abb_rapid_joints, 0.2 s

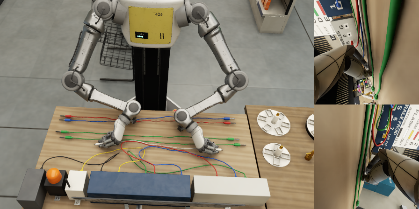R joints 42 31 -81 97 -15 -107 43, 603 -218 11, 19 -87 -45, 98 21 1, 1, tips 16 37 135, 17 61 137, 7 47 80, -11 44 71. L joints 39 41 -76 96 -10 -104 46, 611 344 11, 2 89 -45, -100 2 0, 1, tips 16 -37 136, 17 -62 136, 7 -47 80, -11 -43 71. Torso joints 752. Base. Camera 1385 49 1246, -65 0 -76, -3 100 3
T_ROB_R: MoveAbsJ [41.7,31.1,-81.2,97.0,-14.8,-107.1,42.8], vmax, fine, tool0;
T_ROB_R: g_MoveTo 0.8;
T_ROB_R: Set_thumb [16.3,37.3,135.1];
T_ROB_R: Set_index [17.1,61.1,136.5];
T_ROB_R: Set_middle [7.0,47.5,80.0];
T_ROB_R: Set_ring [-10.8,43.6,70.8];
T_ROB_L: MoveAbsJ [38.8,41.4,-75.7,96.3,-10.5,-104.4,45.8], vmax, fine, tool0;
T_ROB_L: g_MoveTo 1.2;
T_ROB_L: Set_thumb [16.2,-37.1,135.7];
T_ROB_L: Set_index [17.0,-62.2,136.2];
T_ROB_L: Set_middle [6.9,-46.8,79.8];
T_ROB_L: Set_ring [-11.1,-43.1,71.0];
Set_torso [751.8];
Set_base [0.0,0.0,0.0];

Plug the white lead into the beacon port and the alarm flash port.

T_ROB_R: MoveAbsJ [41.5,31.2,-81.2,96.9,-14.7,-106.8,42.9], vmax, fine, tool0;
T_ROB_R: g_MoveTo 0.0;
T_ROB_R: Set_thumb [18.3,59.8,126.6];
T_ROB_R: Set_index [21.0,37.4,126.8];
T_ROB_R: Set_middle [7.0,47.4,76.6];
T_ROB_R: Set_ring [-10.8,43.6,67.9];
T_ROB_L: MoveAbsJ [38.7,41.4,-75.7,96.1,-10.4,-104.0,46.0], vmax, fine, tool0;
T_ROB_L: g_MoveTo 0.0;
T_ROB_L: Set_thumb [18.2,-55.6,129.2];
T_ROB_L: Set_index [19.5,-46.8,130.2];
T_ROB_L: Set_middle [6.9,-46.8,76.8];
T_ROB_L: Set_ring [-11.1,-43.6,68.5];
